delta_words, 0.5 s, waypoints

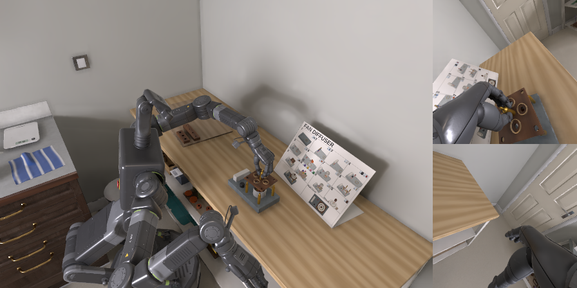R 81 851 476, 0 100 0, 87 0 -49, 96, tips 15 -12 123, 21 106 124, 4 106 125, -13 107 122, -28 104 102. L 193 874 972, 0 100 1, -77 -1 64, 5, tips 16 -36 124, 24 -57 125, 7 -56 126, -10 -43 56, -22 -41 51. Base. Camera 1033, -1 59 81, 100 1 0

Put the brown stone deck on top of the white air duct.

R up 1 away 1t500500500 L right 2 down 15 near 3 tipaway 0 close 5t499486495i498507498m499508496r500500500l500499500 B500500500
